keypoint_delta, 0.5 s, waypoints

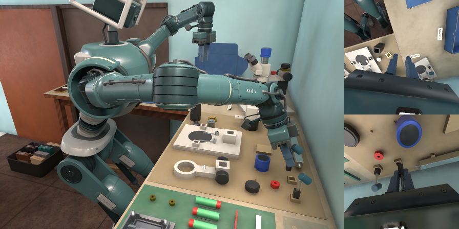R 334 405 567, 41 90 -17, 37 0 93, 13. L 142 220 1104, 0 100 0, 73 0 68, 22. Base. Camera 472, 0 41 91, 100 1 0

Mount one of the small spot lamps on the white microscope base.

R444453627460500472468500436 L500500500 B500500500
